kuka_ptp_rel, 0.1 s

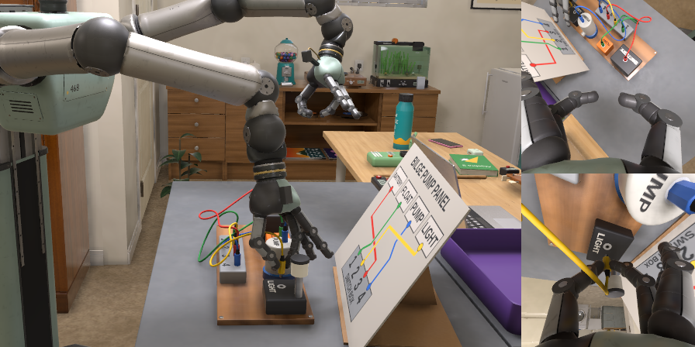R joints 102 26 -120 65 -70 0 85, 713 -316 93, 24 -25 -94, 71 70 -1, 5, tips 0 -14 144, 23 78 145, 0 9 146, -23 87 142. L joints 113 13 -119 47 -68 61 102, 684 84 283, -8 -52 -85, -86 46 -20, 26, tips 0 23 128, 23 -103 129, 0 -21 131, -23 -101 131. Torso joints 695. Base. Camera 953 -1317 551, -26 92 -28, 96 28 3

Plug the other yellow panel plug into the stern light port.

R: PTP_REL {A1 -0.11, A2 0.75, A3 0.22, A4 1.06, A5 0.67, A6 -0.68, A7 0.47}
R: GRIP(0.0)
L: GRIP(26.7)
